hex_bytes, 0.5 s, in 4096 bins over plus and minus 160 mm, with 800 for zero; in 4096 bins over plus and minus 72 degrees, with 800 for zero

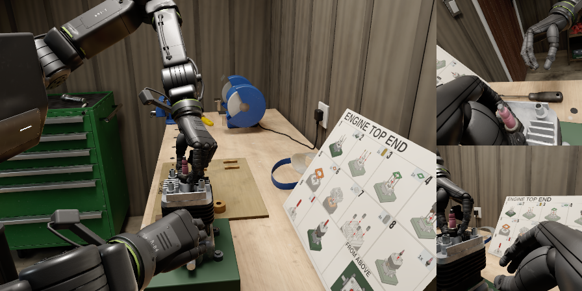R -74 287 398, -4 62 78, 87 -36 34, 11, tips 13 27 105, 18 51 105, 3 51 105, -10 52 102, -23 53 92. L -70 265 543, -24 94 -24, -67 2 75, 8, tips 12 -24 104, 13 -53 105, 6 -37 54, -8 -34 49, -18 -34 44. Base. Camera 462, -1 35 94, 100 4 0

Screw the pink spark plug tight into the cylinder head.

80880780A800800800DD88008008008008008008008008008008008008008008007EE7F8800699816BC9FFF8008008007FA7ED80A8017F37F48017EB7E47FE7F47FA800800800
